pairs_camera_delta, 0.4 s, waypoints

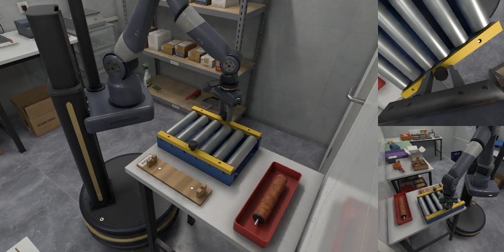R 143 -41 971, -1 79 61, -52 -52 67, 41. Base. Camera 1430, 1 -79 -61

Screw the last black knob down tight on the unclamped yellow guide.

position x=+0 y=+1 z=+0 rotation rx=+0.4 ry=-39.1 rz=-30.4 | base forward=+0 left=+0 turn_left=+0.0
